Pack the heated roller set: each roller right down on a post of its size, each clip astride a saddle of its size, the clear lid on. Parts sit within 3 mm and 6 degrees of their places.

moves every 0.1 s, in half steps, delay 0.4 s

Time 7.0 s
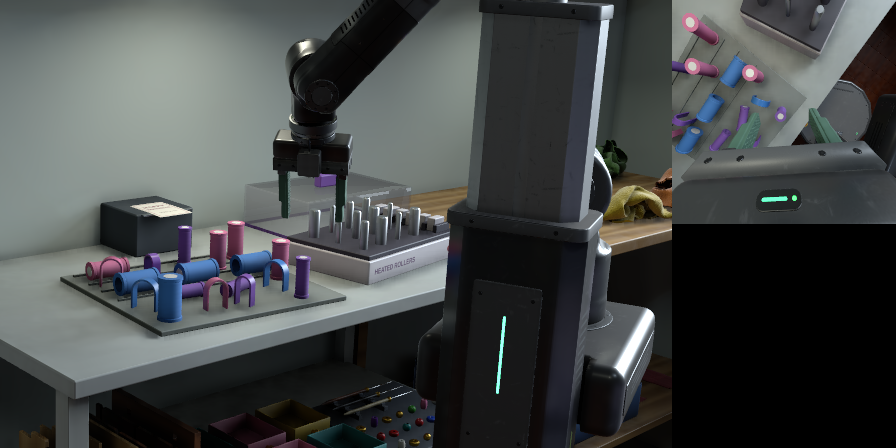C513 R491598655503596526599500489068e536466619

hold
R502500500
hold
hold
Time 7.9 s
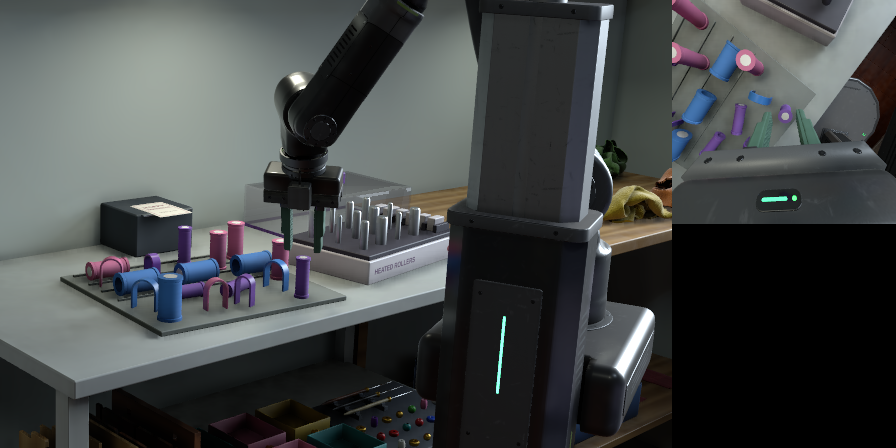C513 R490605654503597526599500489034e529470620

R502506500500498500500
hold
R502498500500500500466
hold
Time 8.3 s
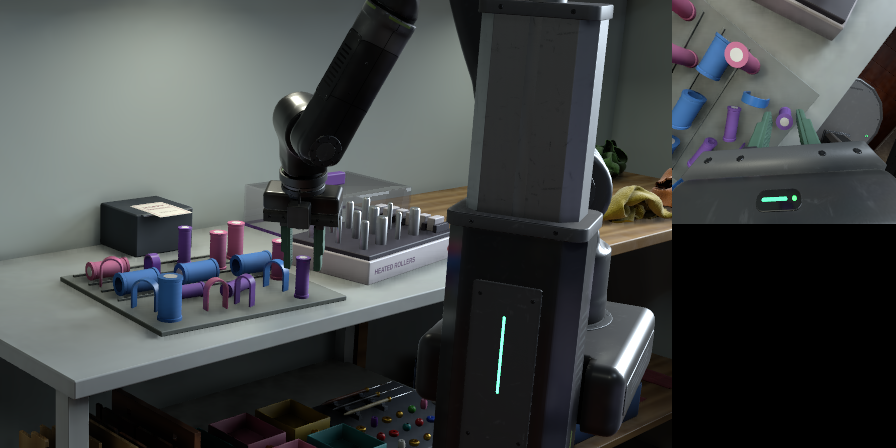C513 R490614654503597526599500489034e522474621

hold
hold
hold
hold
hold
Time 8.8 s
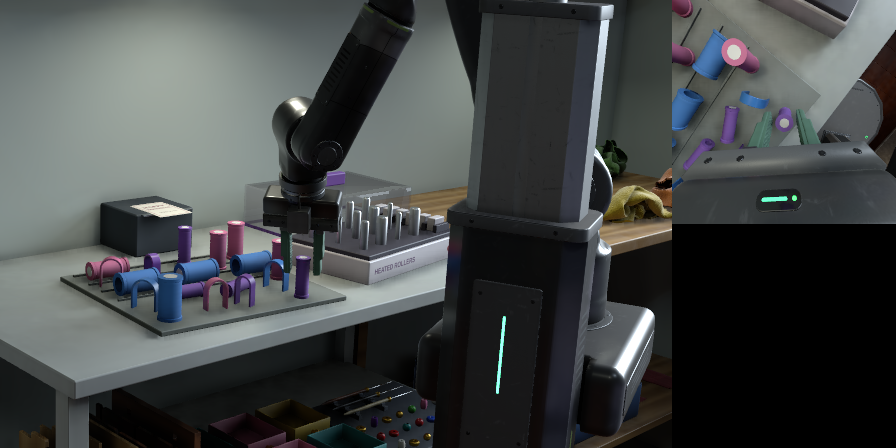C513 R490614654503597526599500489034e522474621

hold
hold
hold
R504498501
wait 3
R507478517502500502500
R512458538501500504500
R520444560501500504500
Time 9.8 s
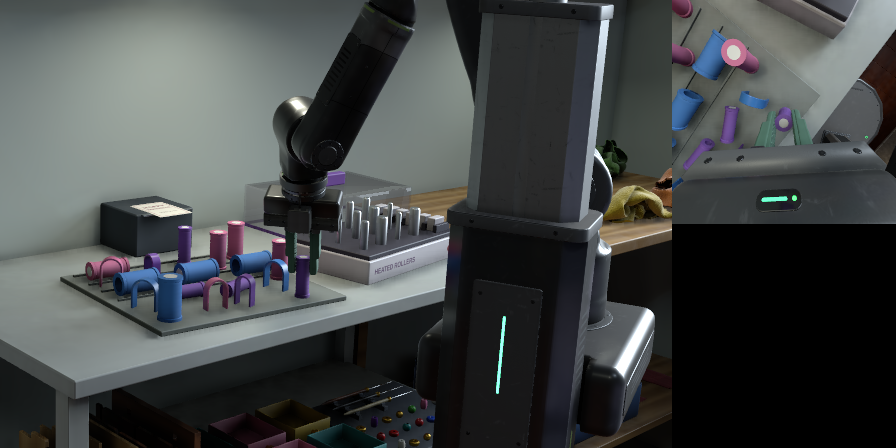C513 R490614654503597526599500489021e522474621

R524440577502502502500
R526440585
R526442587
R526444587
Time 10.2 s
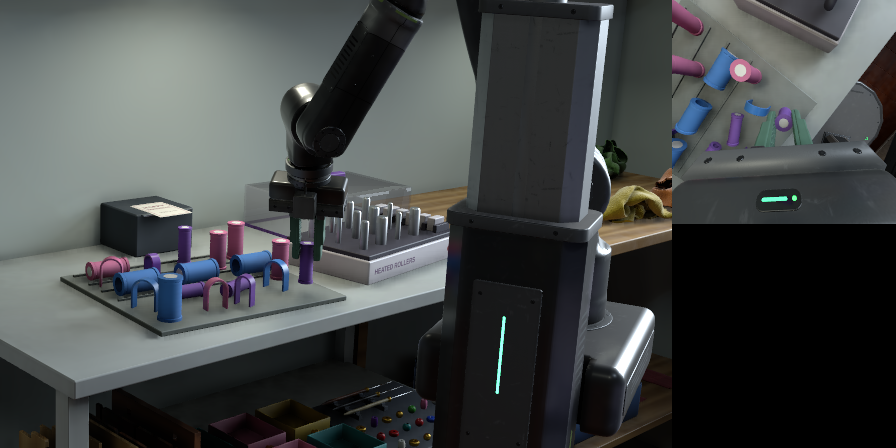C513 R493606662501596526599502489021e530469624

R528444588
R528448588502500498500
R527454584
R520474564500498498500
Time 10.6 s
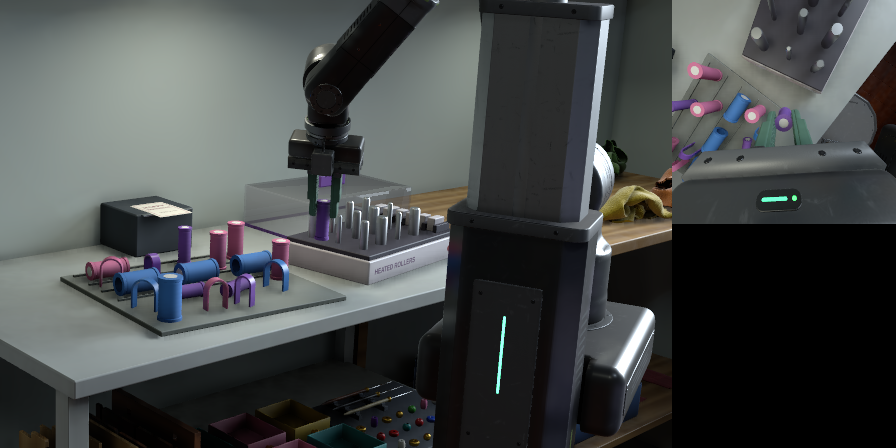C513 R498593681500596526599503488021e542465629

R514492541498498498500
R507506519
R503512507
R502510500
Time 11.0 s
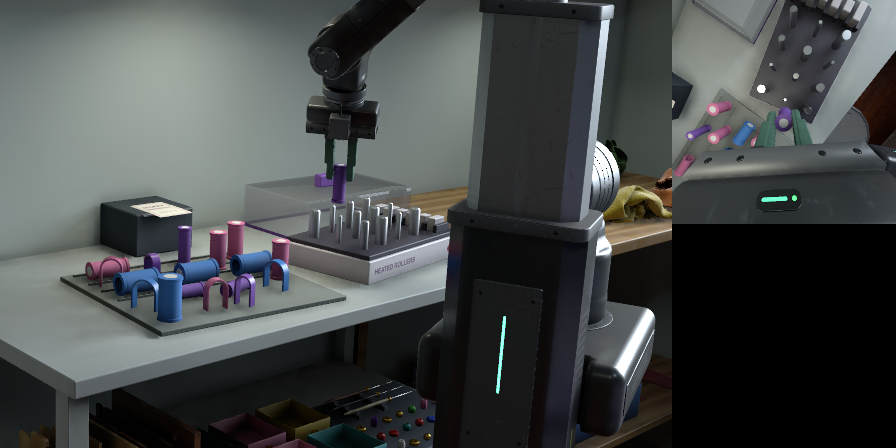C513 R503584698501596526599502489021e548464634

hold
hold
hold
hold
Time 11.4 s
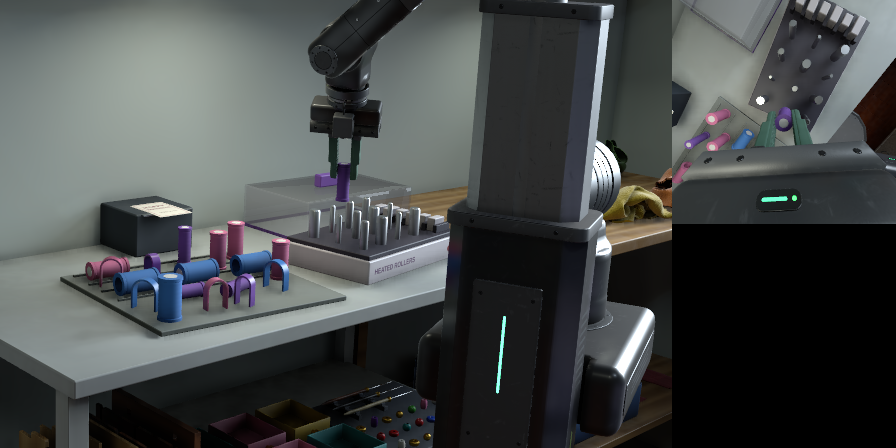C513 R504586701502597526599501489021e546465636

hold
R500498498
hold
hold
R502500498
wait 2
R500510498500500498500
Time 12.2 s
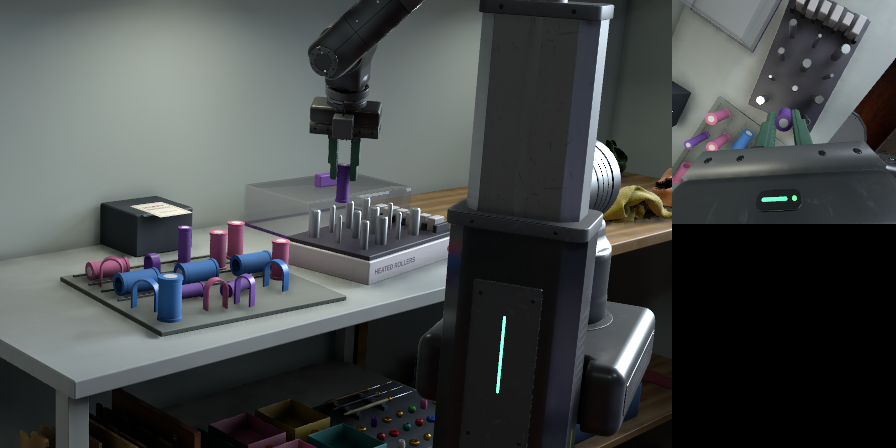C513 R504586700502597526599501489021e546465636

R500522498
R502526498
R502524500
R502526500
R502532500
R504538499
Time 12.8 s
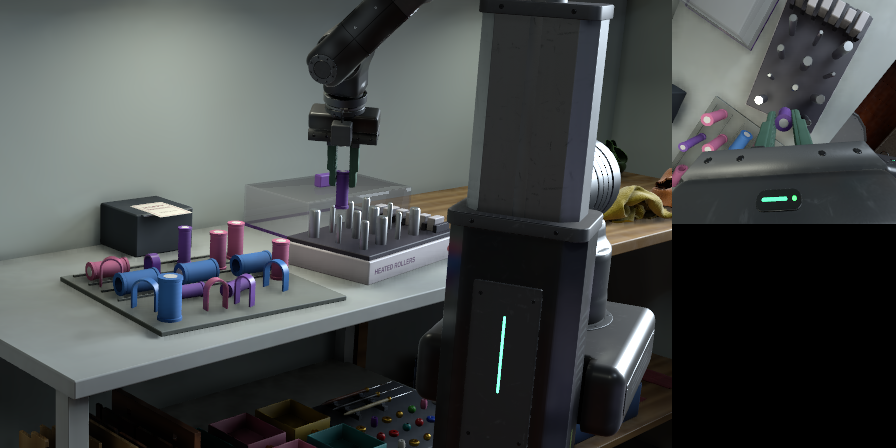C513 R503590700503596526599500489021e543466638

R504542499
R504538499
R504530499500500498510
R504516499
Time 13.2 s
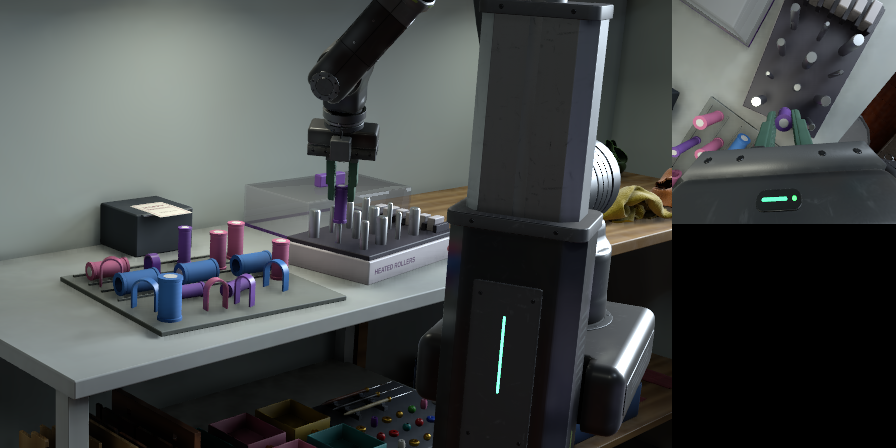C513 R503597700502596526599501489021e539469641

hold
hold
hold
hold
